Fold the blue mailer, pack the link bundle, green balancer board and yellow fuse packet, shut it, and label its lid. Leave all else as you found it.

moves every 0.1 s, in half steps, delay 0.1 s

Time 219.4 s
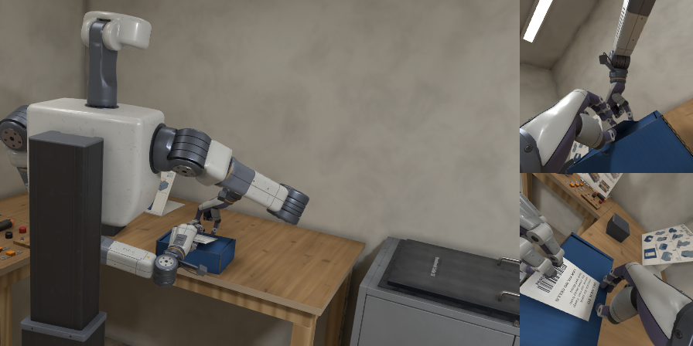C515 R471675689500600500408500540028t515525624i524569625m506567625r490540566l479539560e531618610 L465669660521537590491593464023t515472624i524434625m506435625r490460566l479461559e371659620

Rt501515496i499493498m500494498
Rt500498501i501502501m500503501r500500502l500500502 L500500504
Rt499491503r500500502l500500502
Rt499489503i501507503m500507503
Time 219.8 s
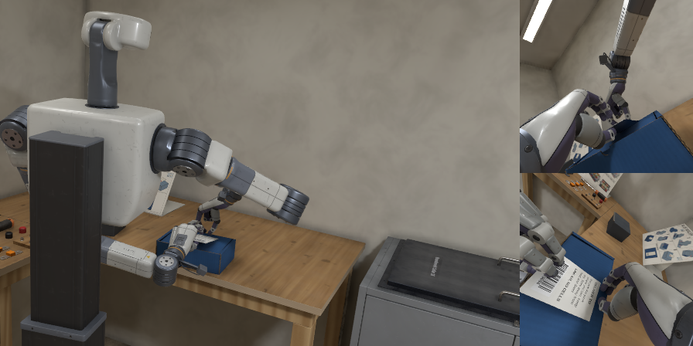C515 R471675689500600500408500540017t516533623i523564625m506564624r490540565l479539559e531618611 L465669660521537590491593464022t515471624i524434625m506435625r490460566l479461559e371659620

Rt499491502r500500501
Rt499491501i500504501m500504501 Lt500501500
Ri501504501
R501502502500500500500t500494501
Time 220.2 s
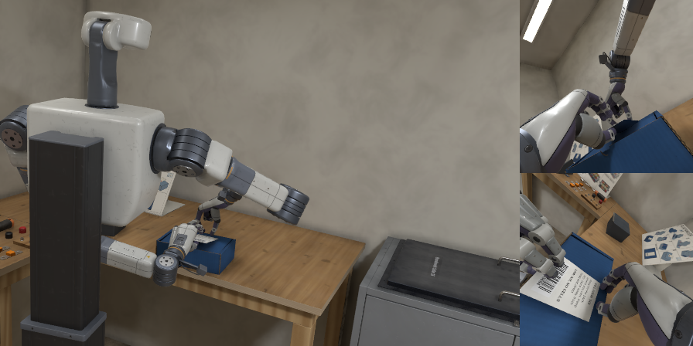C515 R471674689500600500408500540026t515526624i524567626m506568625r490540566l479539559e531618610 L465669660521537590491593464022t515472624i524434625m506435625r490460566l479461559e371659620

Rt500495501
Ri500504500
R500502500m500499500
Rt499499500i500501500m500498500
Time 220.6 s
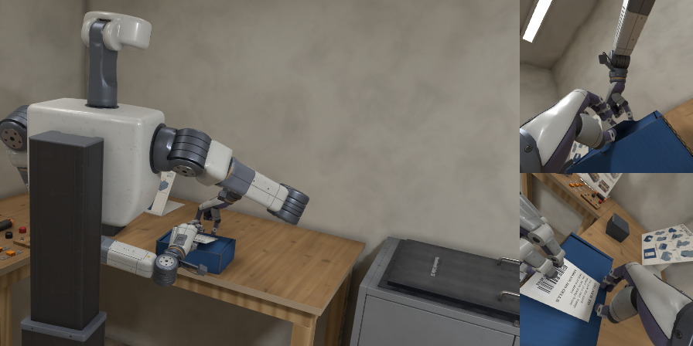C515 R471674689500600500408500540031t515523625i524570626m506569626r490540566l479539559e531618610 L465669660521537590491593464023t515472624i524434625m506435625r490460566l479461559e371659620

R502504499i500498500
R503508498t499500500i500497500 L500502500
R506514499t499501499i500497499
hold
R506514499499498498500t499501499
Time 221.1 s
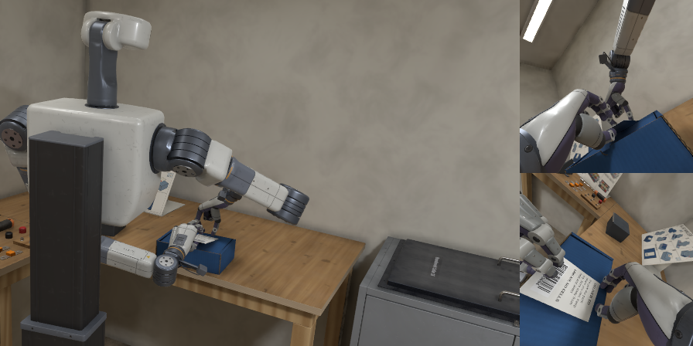C515 R471674689500600501408500540029t515524624i524567625m506568625r490540566l479539559e531618610 L465669660521537590491593464023t515472624i524434625m506435625r490460566l479461559e371659620

Rm500499500 L503502501
Rt499502500
hold
Rt499503500 Lt500499501
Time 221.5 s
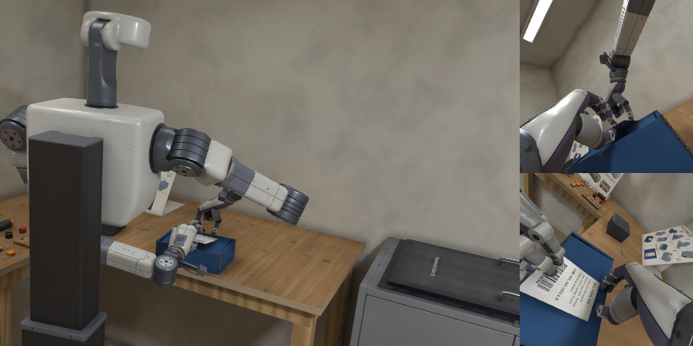C515 R471675689500600501408500539028t515525624i524567625m506568625r490540566l479539559e531618610 L465670660521537590491593464023t515472624i524434625m506435625r490460566l479461559e371659620

Rm500498500 L499504498496502500500
L493514476484504505500
L485528451472504507500
Rt498503500 L481536439464506510500t500500499
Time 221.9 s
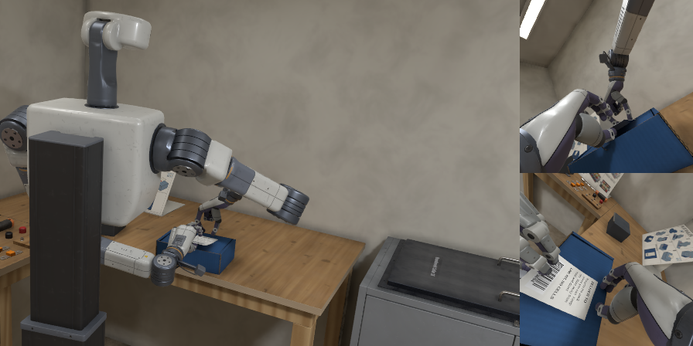C515 R471675689500600500408500539027t516526624i524567625m507567625r490540566l479539559e531618610 L463672655522546586489589456019t515469625i524434625m506435625r490460566l479461559e368660617

Rt497503501 L482538441462506511500
R503514501i499501501 L488536463458504511500t500504500
Rm500501500 L497538490454502513500e490504483
Rt496501500 L505536513459502513500e501500497
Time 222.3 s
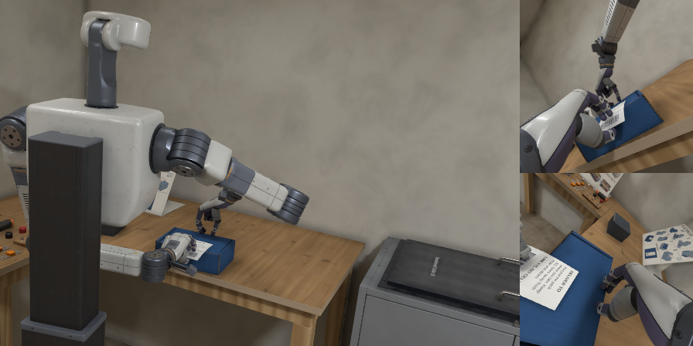C515 R472674689501600500408501540025t516527625i523567626m506566625r490540566l479539559e531617610 L460680646520570569481572433023t515472624i524434625m506435625r490460566l479461559e364662611

R501514502 L509532523467500510500e505500504
R502514499t496500499 L508520521480500505500
Lt500499500
Rt496500499
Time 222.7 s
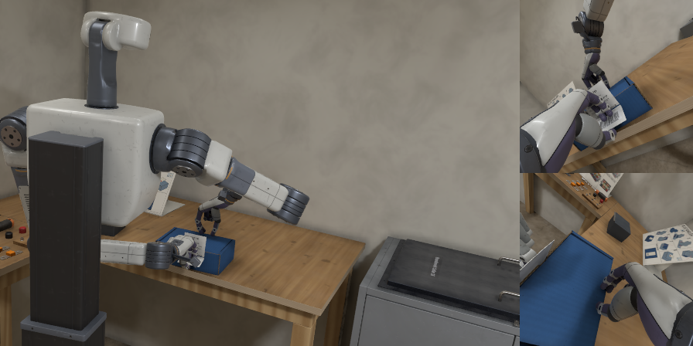C515 R471674689501600500408501540025t515527625i523567626m506567625r490540566l479539559e531618610 L461685648517580557478560423022t515473625i524434625m506437625r490460566l479461559e364662612

R501502502i501501500 L501502502m500497501
hold
Rt500499500 Lm500496501
Rt502499500
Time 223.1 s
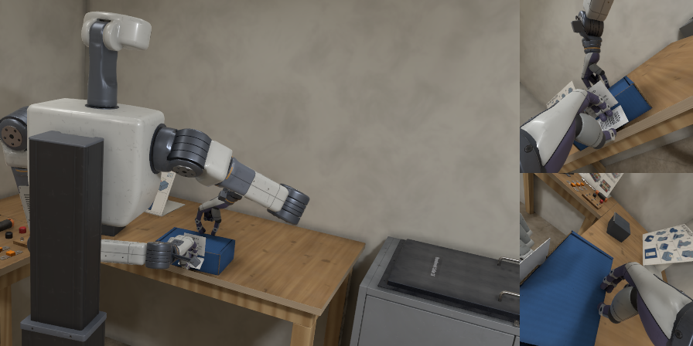C515 R472674689500600500408500539025t512527624i524567625m506567625r490540566l479539559e531618610 L461685648517580557478559423022t515472625i524434625m506436625r490460566l479461559e364662611

Rt503499500
L500500504m501496501
R495506480500502500500 L503502512
R490512455500504500500i501501499 L503504521498500501500e504494523
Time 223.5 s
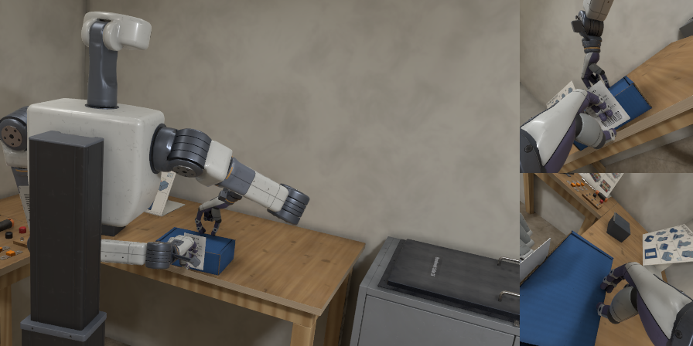C515 R471675688500600500408500540026t515526624i524567625m506567625r490540566l479539559e532618609 L462685649517580557478559423022t515472625i524434625m507436625r490460566l479461559e364662612

R488514440i501501500 L502504520m500496501e505494525
R488512440498502501500 Lm500495501
R488512444498502501500m500501501 Lm500493502
R489512446498504501500t502499501
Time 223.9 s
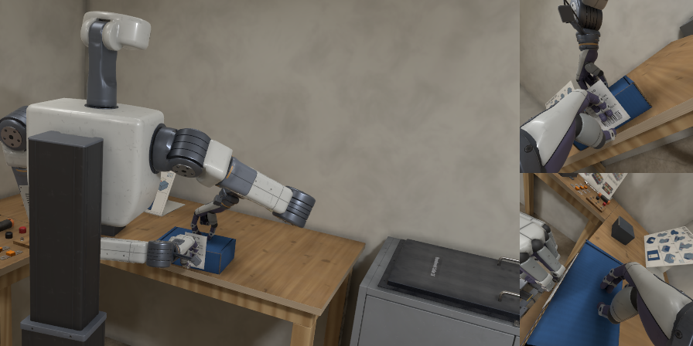C515 R468675677500600501409500542025t514527624i524568625m506567625r490540566l479539559e536617602 L462685650517581556477559422021t515472625i524434625m506437624r490460566l479461559e365661614

R488510444 Lm500492502
R488510444497502499500t502498501i499500500 L501502509
R491502452497502499500t503498501m500501501 L494490506m500492502
R494492466t503497501i499499500 L485472502502498499500m500492502
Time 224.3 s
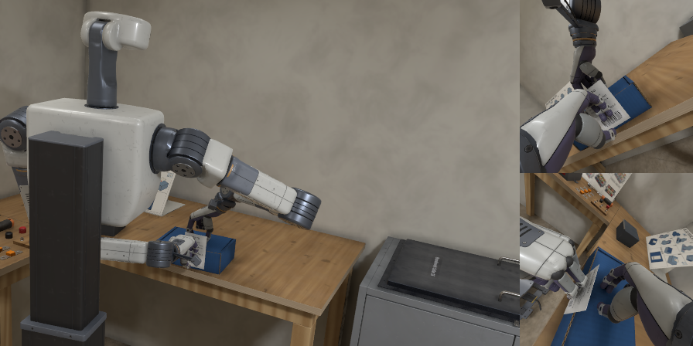C515 R466675667500600501410500543026t515527624i524568625m506567625r490540566l479539559e538615595 L461685650517581556477559422022t515472625i524434625m506436625r490460566l479461559e364662614

R500476484498502501500i500499500 L473450497503498498500m500492502
R502462496t500497500i500503500m500503500 L462438490504500500500t500504500i500497500m500492501
R518458499t499486499i500515500m500515499 L445436497504500500500t500516500i500485500m500486499e453500514
R535460496t499485499i500516500m500516499 L430442515t500518500i500482500m500487499e438496525
